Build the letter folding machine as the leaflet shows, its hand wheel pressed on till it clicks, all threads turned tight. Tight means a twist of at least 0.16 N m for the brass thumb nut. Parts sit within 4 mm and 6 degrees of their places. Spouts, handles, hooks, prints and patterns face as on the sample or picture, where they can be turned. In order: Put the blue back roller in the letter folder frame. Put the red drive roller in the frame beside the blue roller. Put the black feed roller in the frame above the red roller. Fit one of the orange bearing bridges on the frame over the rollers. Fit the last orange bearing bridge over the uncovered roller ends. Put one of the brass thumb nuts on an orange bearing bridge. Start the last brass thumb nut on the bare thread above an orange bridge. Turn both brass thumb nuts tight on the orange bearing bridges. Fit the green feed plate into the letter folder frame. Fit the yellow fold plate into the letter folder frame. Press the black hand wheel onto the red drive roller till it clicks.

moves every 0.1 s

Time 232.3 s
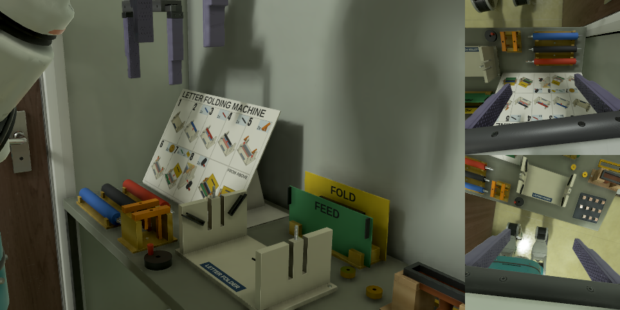C515 R484507408500600500569500428128e502453337 L462530499500600500431500572128e389475484

hold
L500498500
L500495500
L500490500
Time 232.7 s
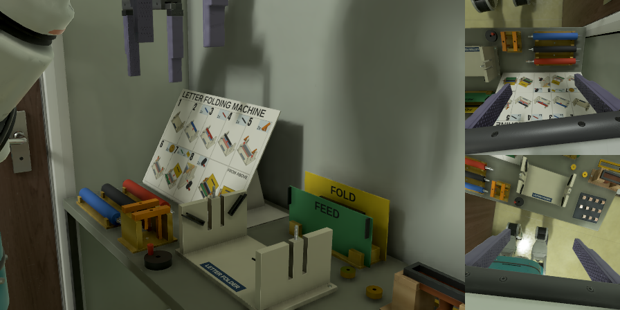C515 R484507408500600500569500428128e502453337 L462529499500600500431500572128e390475483

L500485500
L500485500
L500488500
L500493500
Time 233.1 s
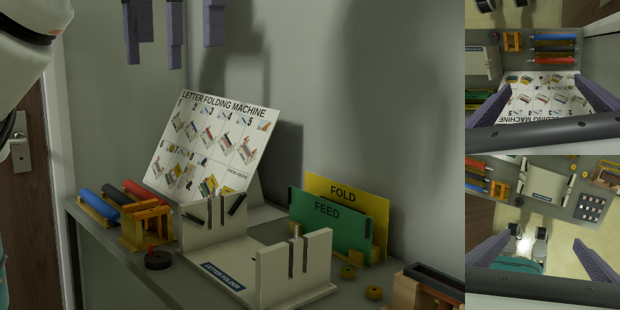C515 R484507408500600500569500428128e502453337 L462522499500600500431500572128e391473482

hold
hold
hold
B495500504
B482500513
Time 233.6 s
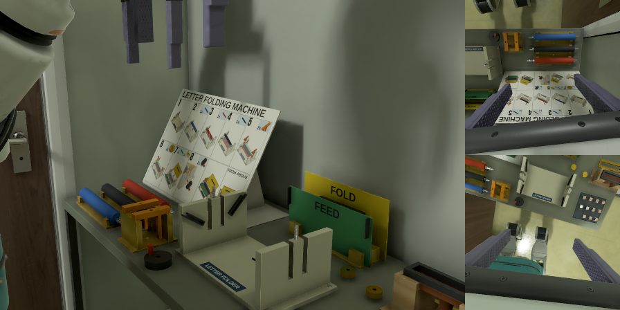C515 R483507408500600500569500428128e502453337 L461522499500600500431500572128e390473481

B468499522
B463499525
B471500520
B487500509
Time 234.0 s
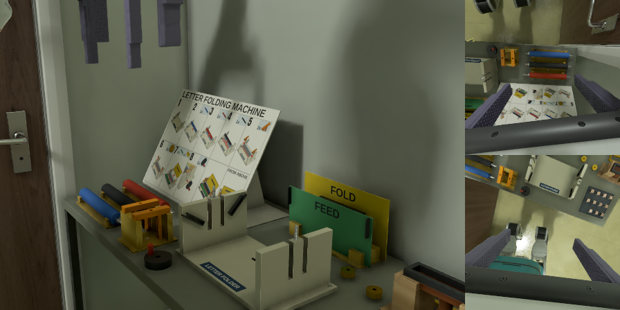C515 R470507403500600500574500433128e494453334 L442522492500600500426500567128e373473470

hold
hold
hold
hold
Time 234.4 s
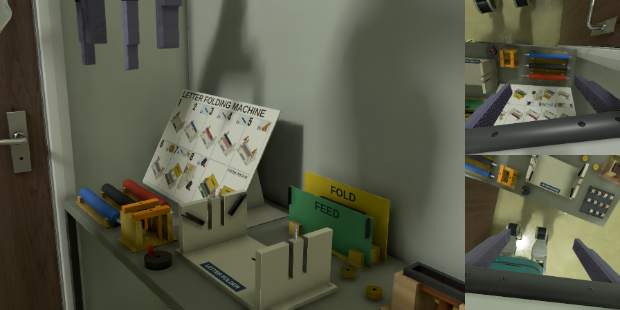C515 R470507404500600500574500433128e494453334 L442522493500600500426500567128e372473470

hold
hold
R503500495500502500500 L500503500500498500460
R506500488500504500500 L499507500500495501460
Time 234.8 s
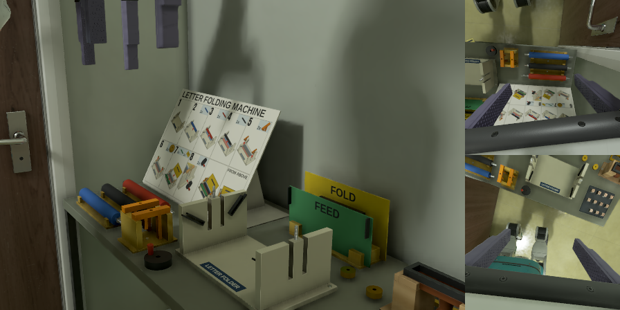C515 R471507403500600500573500432128e494453333 L442523493500600500425500566128e372473470

R512500478500506500500 L498512501500490502460
R518500469500509500500 L498517502500485502500
R522500462500512500500e508509460 L498521502500482503460
R524500458500514500500e507511457 L498523501500482503460
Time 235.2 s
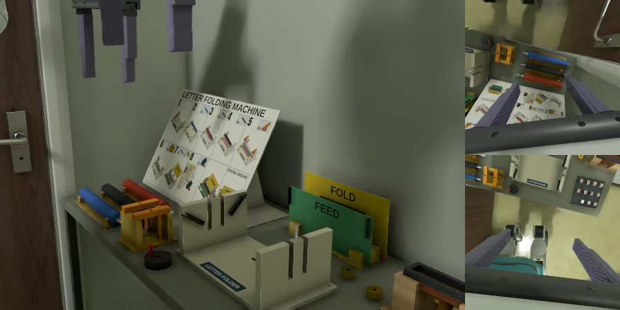C515 R477507393500600500565500424128e498457319 L441528494497600500415498552094e373475471

R525500456500514500500e507516457 L498523501500482503460
R525500456499513500500e507519460 L498523502500481503460
R522500460499512500500e505519466 L498524501500481503460
R519500466499511500500 L497524501501481503474
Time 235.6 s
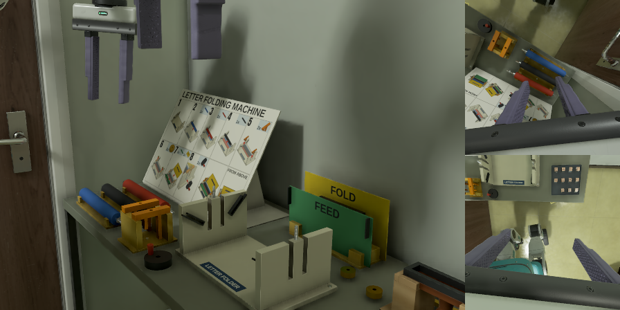C515 R488507372499600501547501411128e501465301 L440540494492600498403493523048e374478473

R514500475499508499500 L497523502501481503500
R509500485499505499500 L498523502500481503500
R504500493 L498523502500481503500e506506501
L498524502500481503500
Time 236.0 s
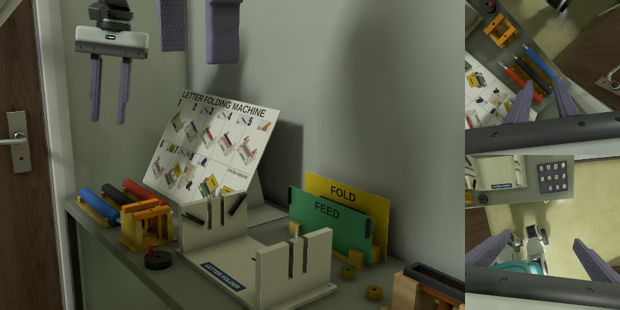C515 R493507364500600500539500408128e502470295 L439551495488599496401488493038e376482474

L498523501500481503500
L498523501500482503500
L498523501500482503500
L498523501500481503500
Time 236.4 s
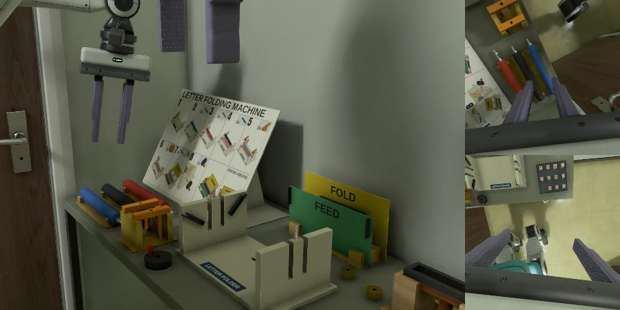C515 R493507364500600500539500408128e502469295 L438561495485598492408483466038e378486475

L498522501500482503500
L499519501501484503500
L499514501501489502500e504504500
L499509501500494501500e502501499
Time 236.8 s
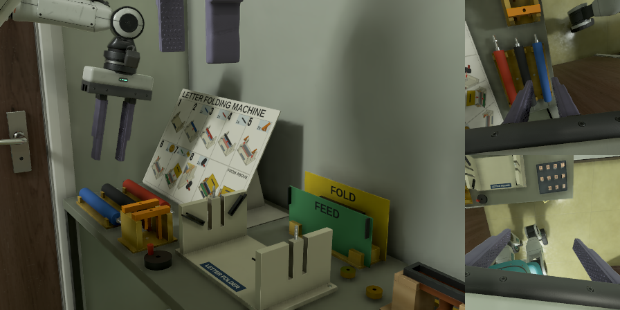C515 R493507364500600500539500408128e502469295 L437569496483598489418479446038e380490475

L500503501500497500500
hold
hold
hold
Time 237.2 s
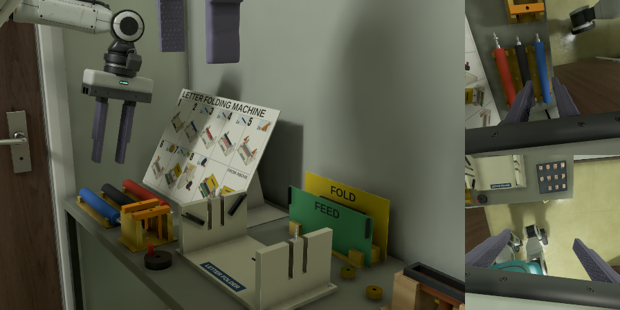C515 R493507364500600500539500408128e502469295 L437570496483598488421479443038e381490475

L499505499
L498511498
L496520497
L495528496
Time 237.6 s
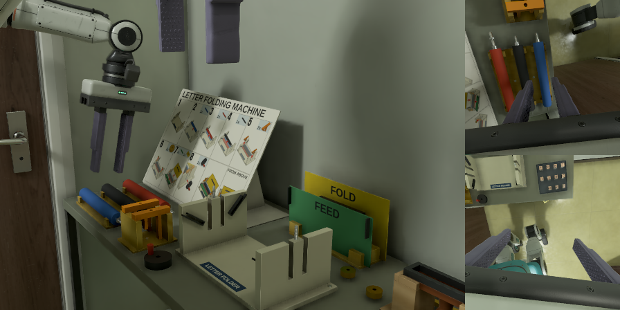C515 R493507364500600500539500408128e502469295 L436577495483598488421479443038e380492476

L494533496e495519507
L494533496
L495529496
R500500500 L495524497
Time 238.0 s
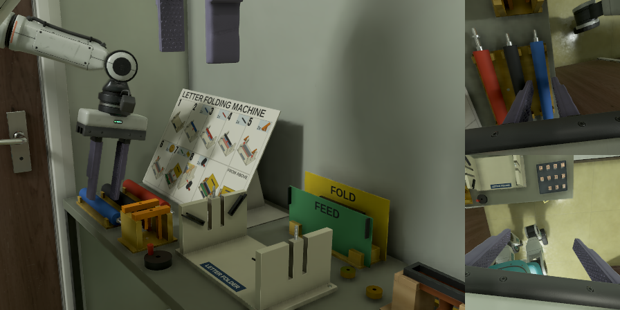C515 R493507364500600500539500408128e502469295 L434590493483598488421479443038e378499478

L497517498
L498511498
L499505499
hold
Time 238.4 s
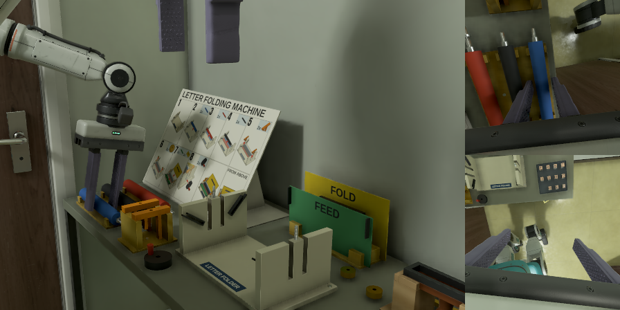C515 R493507364500600500539500408128e502469295 L433594492483598488421479443038e377502479

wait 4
L500500501
hold
hold
hold
L500500500500500500476
hold
hold
hold
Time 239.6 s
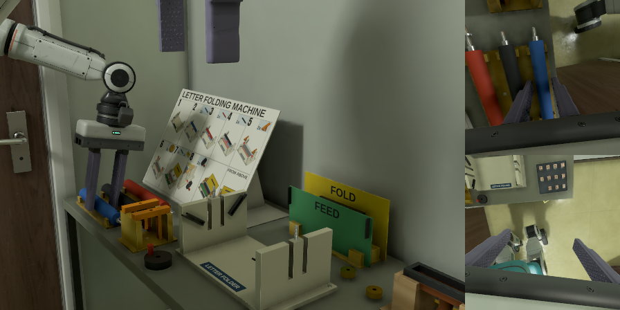C515 R493507364500600500539500408128e502469295 L433594493483598488421479443038e377502479

hold
L501500500
L501496500
L501490500
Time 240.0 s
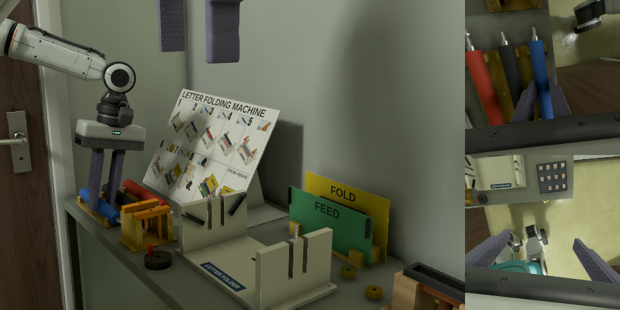C515 R493507364500600500539500408128e502469295 L433594493483598488421479443025e377502479

L501479500
L502466498
L509458493501500498500e497476496
L519457485503500496500
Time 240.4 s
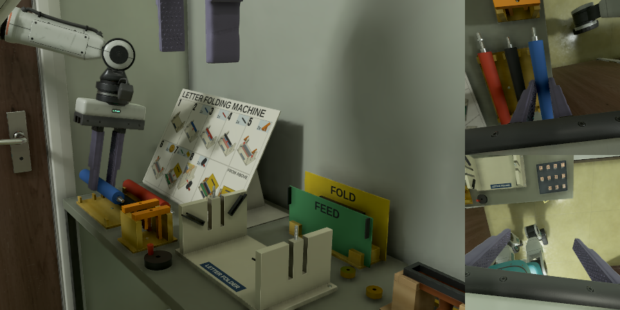C515 R493507364500600500539500408128e502469295 L435581492485598489420481443025e376495478

L528462479504500495500
L535469475504500494500
L539476472505500493500
L541482470505500492500e518485488
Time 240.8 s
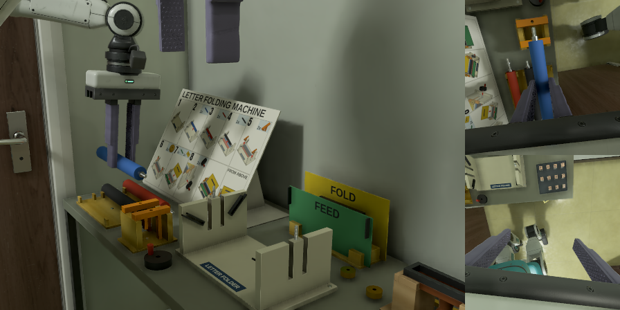C515 R493507364500600500539500408128e502469295 L447568483492600494419490442025e380487474

L542486468506500492500e520486486
L542491468506500492500e522490485
L544495468506500491500e524493484
L544496468505500491500e525494483
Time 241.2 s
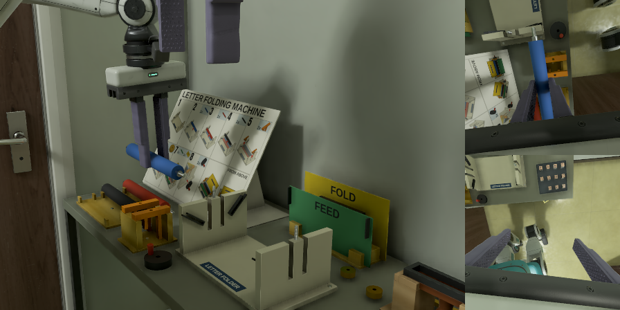C515 R493507364500600500539500408128e502469295 L468563467506600505419507441025e390482468

L544497468506500491500e526496481
L544498468506500491500e527497478
L543499468506500491500e528497475
L543498468506501491500e528498473
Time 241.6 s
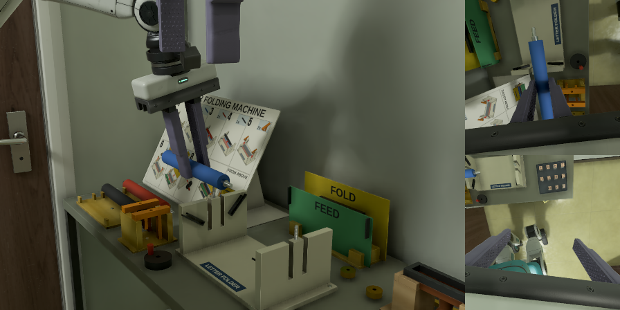C515 R493507364500600500539500408128e502469295 L487563453518597514421523443025e403481458

L543498468506501491500e528501471
L544498468506500491500e528504469
L540502471505500492500e526507470
L533509476504500493500e522510474
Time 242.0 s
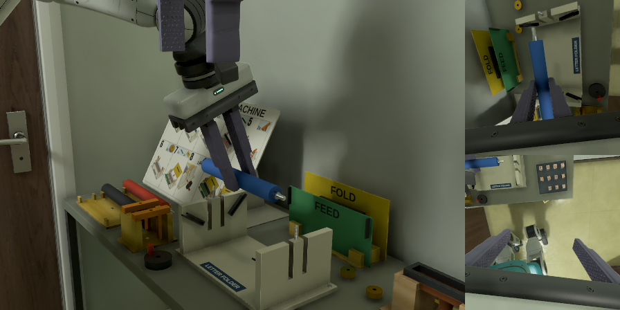C515 R493507364500600500539500408128e502469295 L506563439530593522425537446025e415483444

L521515485503500495500
L509515494
L501511500
L499505501
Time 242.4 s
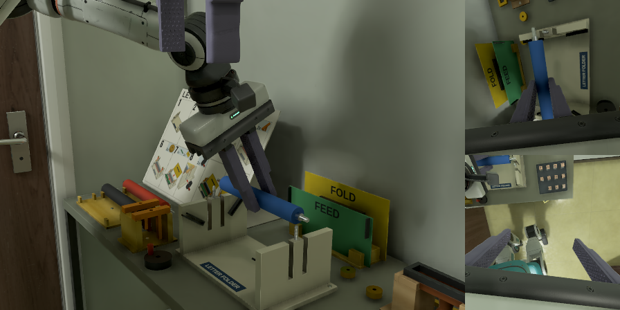C515 R493507364500600500539500408128e502469295 L512569435534591524426542447025e420487440

hold
hold
hold
hold
L499504500501500500500
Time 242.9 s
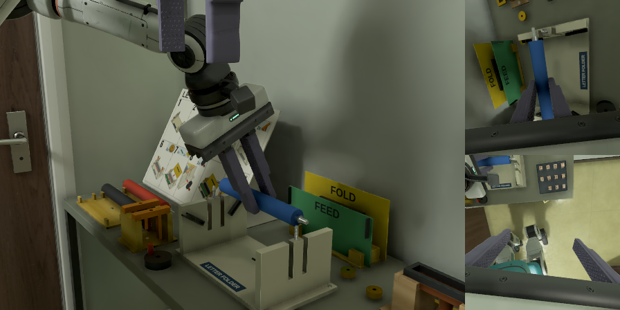C515 R493507364500600500539500408128e502469295 L512569435534591524427542447025e420487440

L499509500
L500513500
L500515500e502514505
L500519500
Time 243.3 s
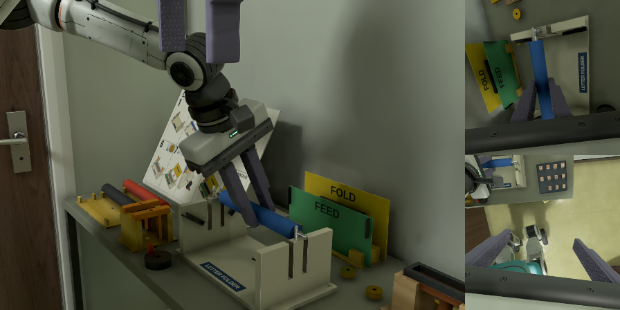C515 R493507364500600500539500408128e502469295 L512576435534591525426542447025e421491440

L500523500e502518504
L500525500e502522505
L500522500e500521506
L500516500e500516504
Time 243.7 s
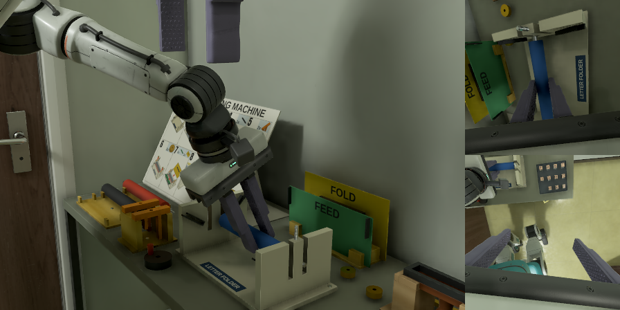C515 R493507364500600500539500408128e502469295 L512586435534591525426542447025e422500442

L500510500e500512503
hold
hold
L500500500
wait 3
L500500500500500500510
hold
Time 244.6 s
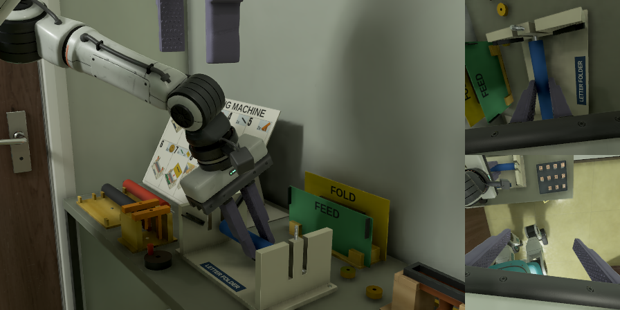C515 R493507364500600500539500408128e502469295 L512588435534591525427542447025e422503443

hold
hold
hold
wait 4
L497494498
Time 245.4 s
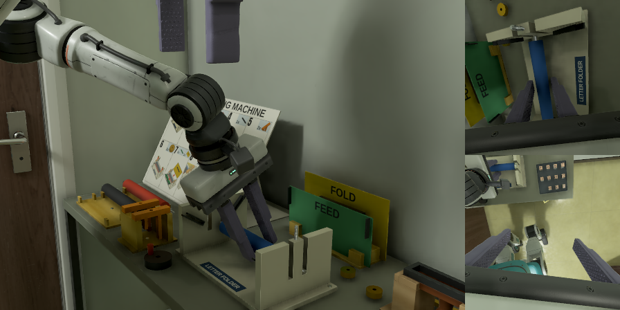C515 R493507364500600500539500408128e502469295 L512588435534591525426542447035e422503443

L494486497500500500504
L489474497501503501500
L485467497502506502500
L485471505503511504500
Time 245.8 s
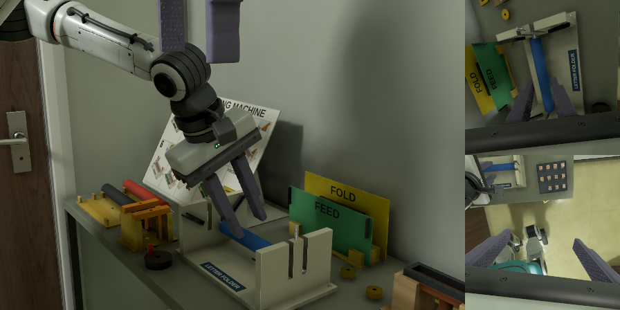C515 R493507364500600500539500408128e502469295 L506576434534591525422542453035e418496447

L487481512504515506500e487485512
L488486516504517507500e488489512
L488487516504518507500e488492512
L488488516504518507500
